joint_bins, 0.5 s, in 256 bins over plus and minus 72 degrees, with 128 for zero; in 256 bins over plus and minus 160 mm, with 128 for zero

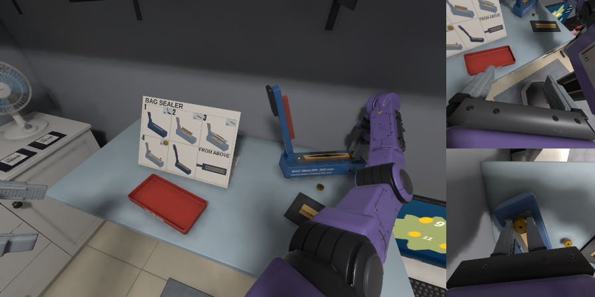R joints -34 73 -105 40 3 129 27, 139 -850 938, 0 0 -100, -60 80 0, 24. L joints 116 48 82 98 129 83 -81, 449 47 1167, -22 -75 -62, -97 26 3, 94. Torso joints 723. Base. Camera 110 -60 1452, 54 -53 -65, -71 -71 0

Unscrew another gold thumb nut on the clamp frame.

120 129 129 128 137 125 108 106 128 128 128 128 128 128 128 255 128 128 128 128
